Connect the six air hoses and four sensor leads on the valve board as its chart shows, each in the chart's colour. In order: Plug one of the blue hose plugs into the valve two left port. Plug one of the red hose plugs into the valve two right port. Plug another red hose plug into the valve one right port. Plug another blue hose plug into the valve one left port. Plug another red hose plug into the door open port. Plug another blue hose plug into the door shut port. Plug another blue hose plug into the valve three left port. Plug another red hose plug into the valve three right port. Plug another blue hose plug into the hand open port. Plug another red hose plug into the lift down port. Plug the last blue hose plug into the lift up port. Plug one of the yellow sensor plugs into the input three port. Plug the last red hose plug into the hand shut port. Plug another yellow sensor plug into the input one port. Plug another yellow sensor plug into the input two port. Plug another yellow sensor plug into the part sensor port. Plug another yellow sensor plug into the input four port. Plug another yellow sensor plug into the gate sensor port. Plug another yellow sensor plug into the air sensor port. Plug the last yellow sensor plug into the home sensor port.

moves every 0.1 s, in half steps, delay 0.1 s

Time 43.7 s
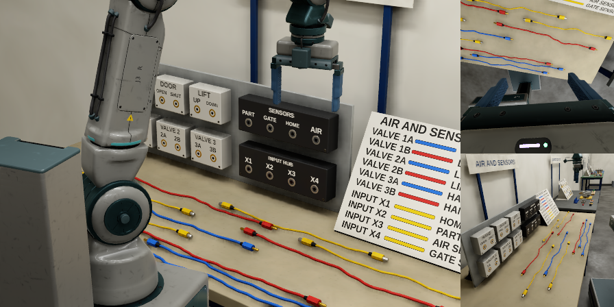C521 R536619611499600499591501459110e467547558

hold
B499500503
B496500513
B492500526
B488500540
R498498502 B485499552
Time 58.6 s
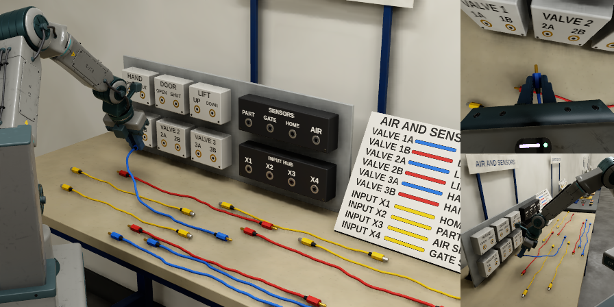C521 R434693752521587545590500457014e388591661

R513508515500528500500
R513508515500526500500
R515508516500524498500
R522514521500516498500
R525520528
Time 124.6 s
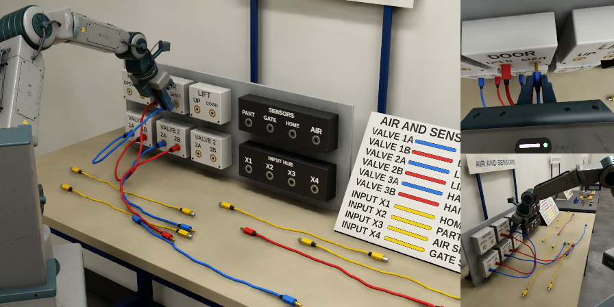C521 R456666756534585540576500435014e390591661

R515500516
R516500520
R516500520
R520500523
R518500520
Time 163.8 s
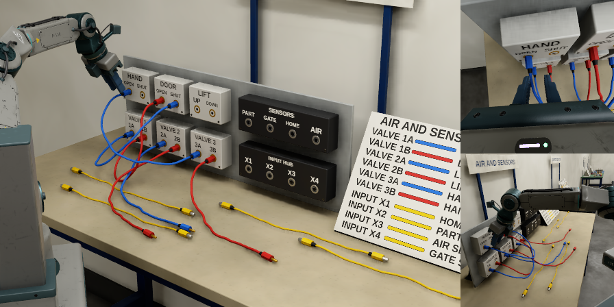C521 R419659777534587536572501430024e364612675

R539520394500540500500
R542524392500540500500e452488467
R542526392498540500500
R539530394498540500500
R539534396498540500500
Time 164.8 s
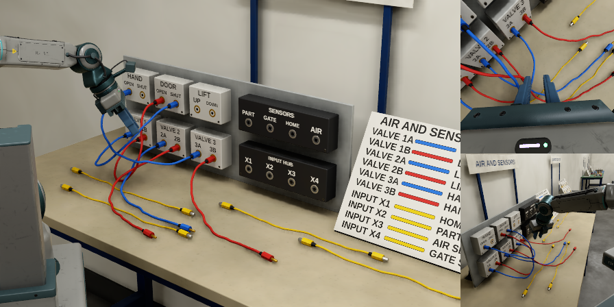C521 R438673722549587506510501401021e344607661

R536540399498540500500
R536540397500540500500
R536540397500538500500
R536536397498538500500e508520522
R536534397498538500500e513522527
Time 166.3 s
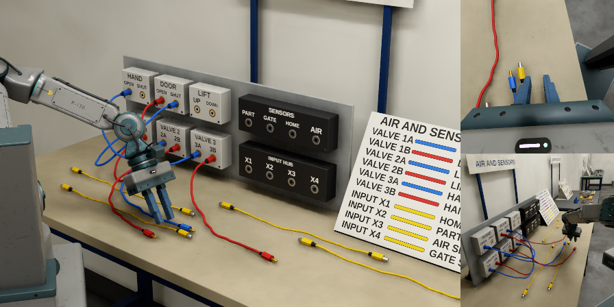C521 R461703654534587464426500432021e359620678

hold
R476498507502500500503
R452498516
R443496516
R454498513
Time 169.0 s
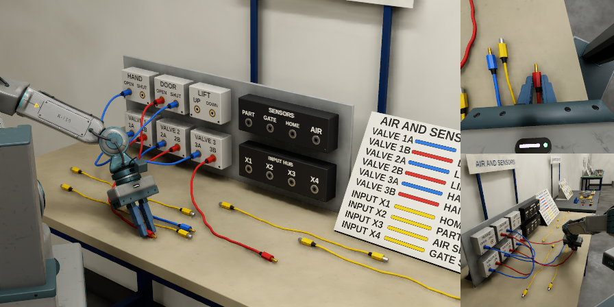C521 R449713658533587463426499432014e350626677

R493454513500482498500
R497464512500474498500
R499470514500468500500
R501470516500468500500
R502470519500468500500
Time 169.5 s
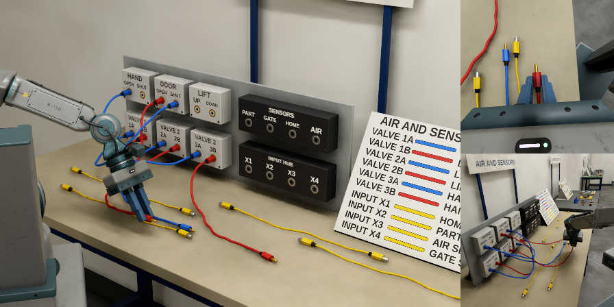C521 R448704661540587470440500420014e345618670

R503470523500468500500
R507470526498466500500
R508468530498462500500
R511468533500460500500
R513468535502460500500
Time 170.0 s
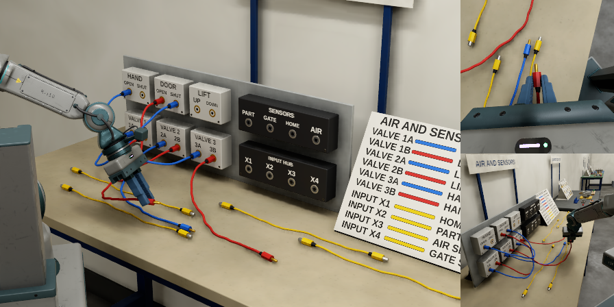C521 R450696668547586483468499405014e345606661

R514470540500462498500
R514470542500462498500
R515470544500462500500
R519470545500460500500
R519470547500460500500
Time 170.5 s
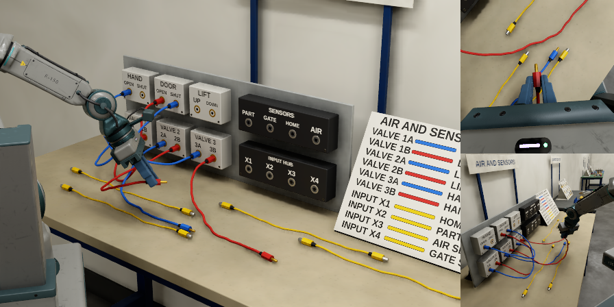C521 R453688678550587502503500400014e353592651

R518468551500460500500
R520464551500462500500
R521464556500462500500e555468473
R522460560500460500500e556472477
R523458564500460500500e560476480
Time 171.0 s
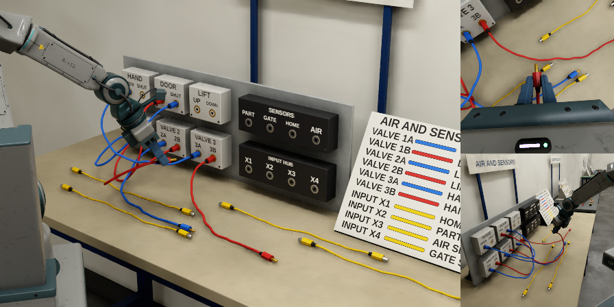C521 R458679692546587519539500408014e367581643

R526452571500462500500
R530448578502462500500
R535452585502464500500
R541460586500470500500
R544478583500478500500
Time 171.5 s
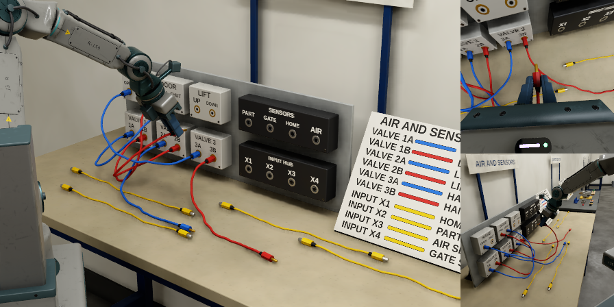C521 R466667711537587534568500427014e383578641

R542494572500484500500
R539506555
R532512542
R517510524
hold
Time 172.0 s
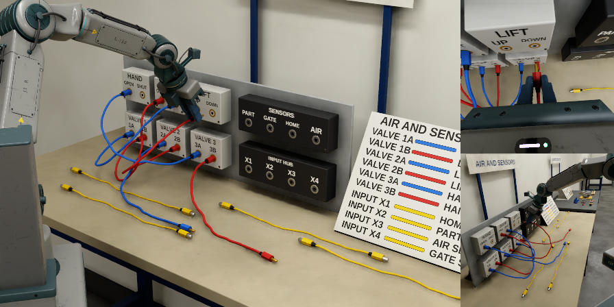C521 R476665728532587538577500436014e393585654

hold
hold
hold
R507500508
R514498513
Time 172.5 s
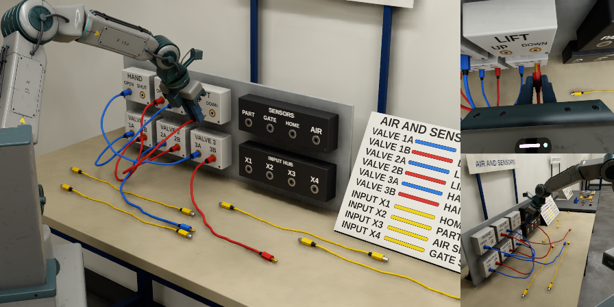C521 R477665730532587538576500436014e394585655

R517500518
R515500517
R513500517
R513500517
R515500516
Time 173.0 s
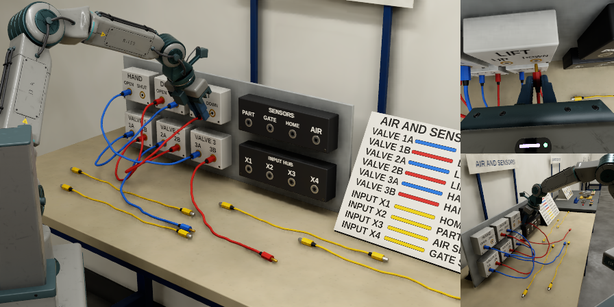C521 R481665734532587538577500436014e396589658

R513498515e507514516
R513498517e505514515
R516500522e509514514
R516500520502498498500e512512513
R519500525
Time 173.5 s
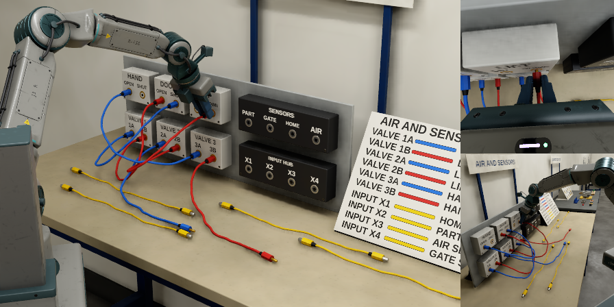C521 R483665737531587537576500435014e399592662

R518500520
R515498517
R510498510
R505500505
R502498502
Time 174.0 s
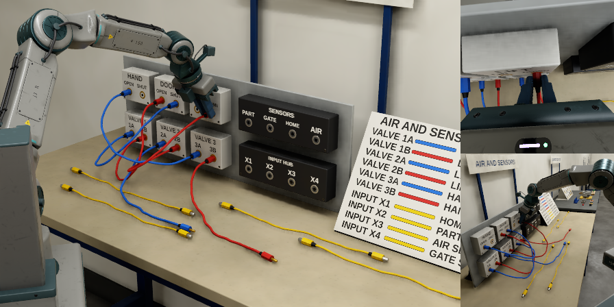C521 R484665737531588537577500436014e399593663

R500498500
hold
R500498500
R498498500
hold
R498498500500500500511
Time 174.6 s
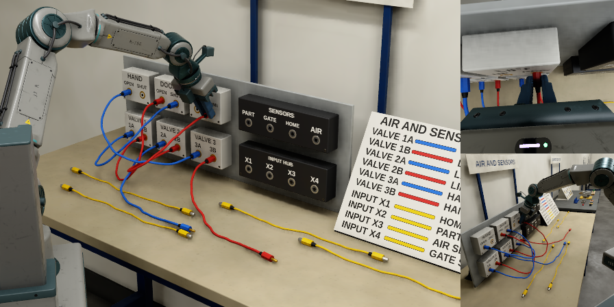C521 R484665737532587538577500436014e399592662

hold
hold
hold
R498498498
R489482485
R478466469502502500500
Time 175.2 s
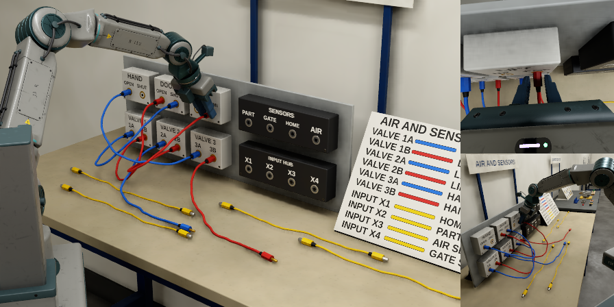C521 R484665737532587538577500436025e398592662

R472464451502510500500
R474478439500522500500
R481498437500530500500
R488512434500536500497
R494524431500538500500
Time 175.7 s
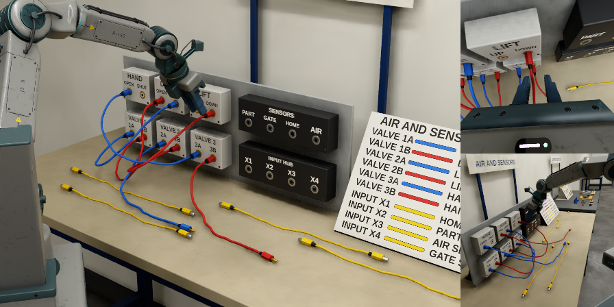C521 R478659725537586534568501426025e389584653

R496530434498540500500
R495532436498540500500e453518517
R493534437500538500500e453522521
R495536438500538500500e458524522
R495538440500538500500
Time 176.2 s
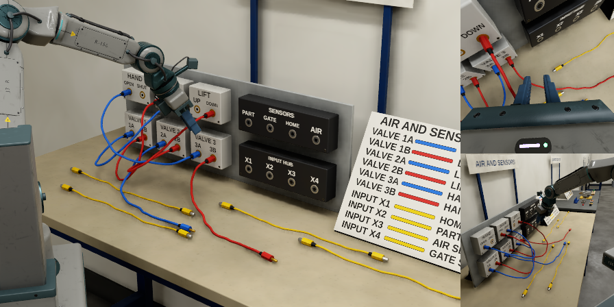C521 R476667707546586519538500407022e377586654

R494542441500538500500
R494544441500538500500
R494544441498538500500
R494544441498538502500
R494546443500538502500
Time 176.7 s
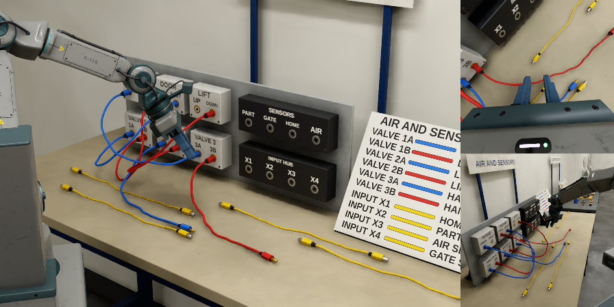C521 R475678691550586502504500400022e369594661

R495546446500540500500
R495548446500540500500
R492550449500538500500
R494548452500536500500
R496548454500534500500
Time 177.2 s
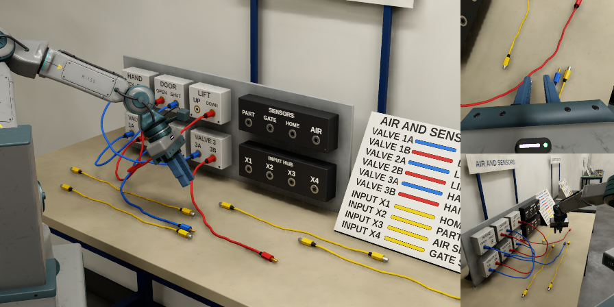C521 R473690677548587484468500405022e366605671

R495546458500532500500
R495542464500528500500e506544530
R496532472500522500500
R496524481500516502500
R498512489500510500500
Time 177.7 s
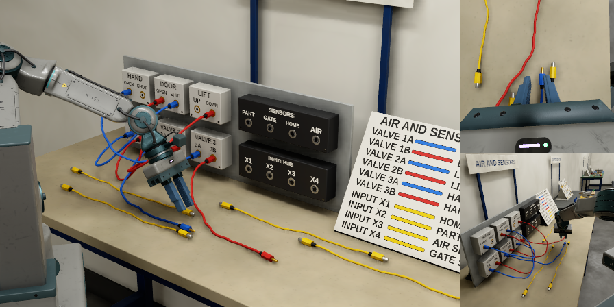C521 R472701667542586472444500417022e367616678

hold
R500500500500500500500
hold
R502502500
R500518500500502500500
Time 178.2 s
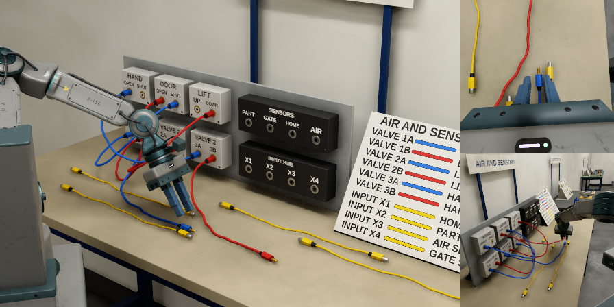C521 R472703665540586470440500420022e367617679

R500536500500504500500
R500540500500504502500
R500532500502504502500
R498526498
R498522500
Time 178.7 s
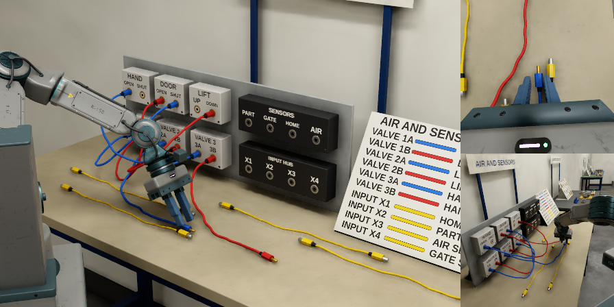C521 R472710665539587469438500421022e370621682

R498514500
R498514500500500500478
hold
hold
hold
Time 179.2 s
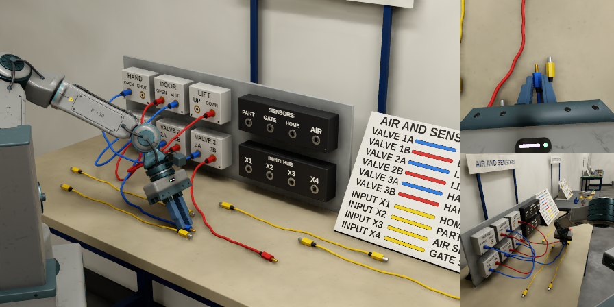C521 R471712665539586468438500422014e370622683

R502508500
hold
hold
R497484505500496500500
R492462510500490500500
R489448514500480500500
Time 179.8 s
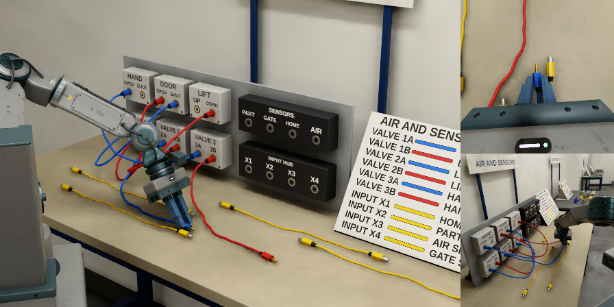C521 R471710666540587470439500420014e369621682

R488452516500472500500
R491458521500468500500e479454465
R493458525500468500500
R491458533500464500500
R492456539500462500500
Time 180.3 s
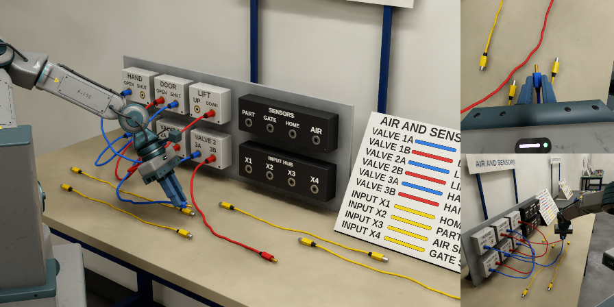C521 R468698671546587481462500407014e364609673

R490458545500462500500
R491462551498462500500
R490464555498460500500
R490462557500460500500
R490458555502460500500
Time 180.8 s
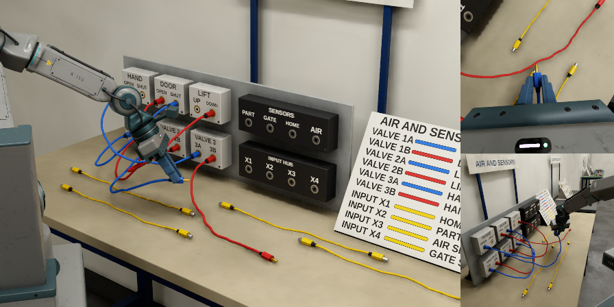C521 R466688685550587498498499400014e362597662

R490456557500460500500
R489452559500460500500
R489450559500460500500
R489450561500462500500
R488450565500462500500
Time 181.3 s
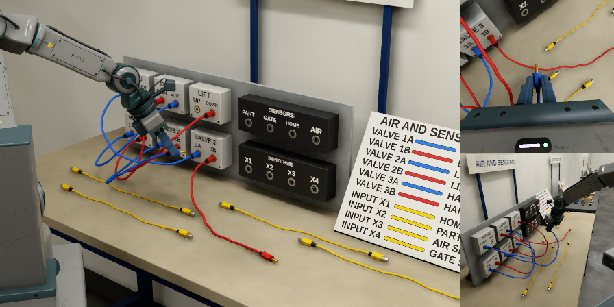C521 R463675700547587516534499406014e367586651

R486452573500460500500
R487454579502460500500e533484489
R491462588500460500500
R496472595500462500500
R512488588500466500500
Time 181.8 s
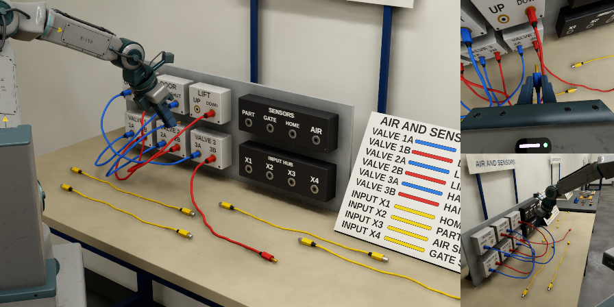C521 R460664721538587532565499424014e375582647

R524502577502472500500
R532512562502482500500
R531514546
R519510525
hold
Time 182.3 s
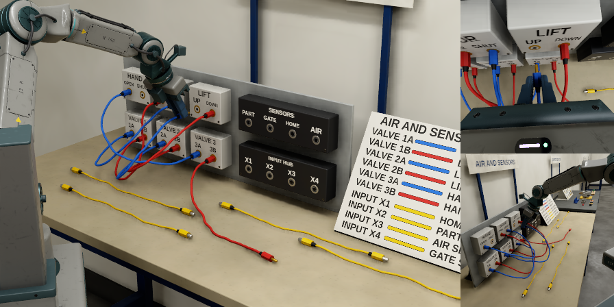C521 R467665738532587538577500436014e387587656

hold
hold
hold
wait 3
R507496508
R511494517
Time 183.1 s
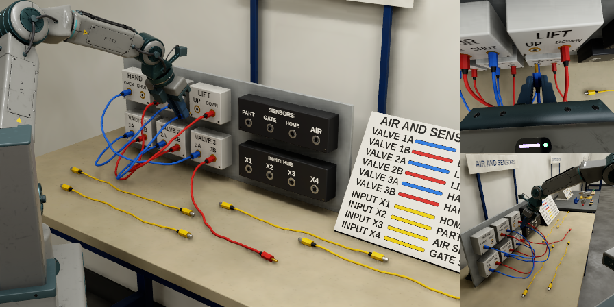C521 R467665738532587538577500436014e388587657

R514496521
R514498519
R515498517
R515500516
R513500515
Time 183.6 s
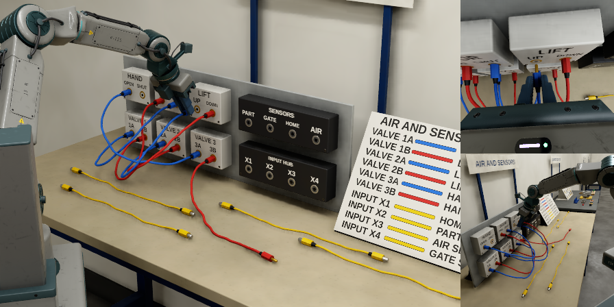C521 R470664742532587538577500436014e390591661

R513500515
R513498517
R518500520
R518500520
R522500523
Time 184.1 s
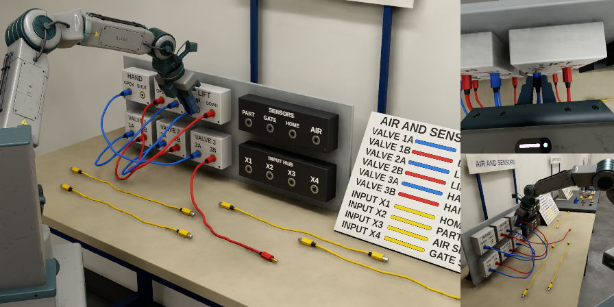C521 R473664745531588537577500436014e393594665

R518500520
R513500515
R508500510
R503500503
R500500500
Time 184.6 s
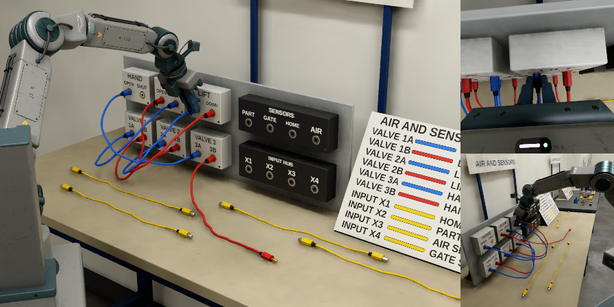C521 R474664747531588536577500436014e394595666

R498500498
hold
R498498498e491504502
Re493504503
hold
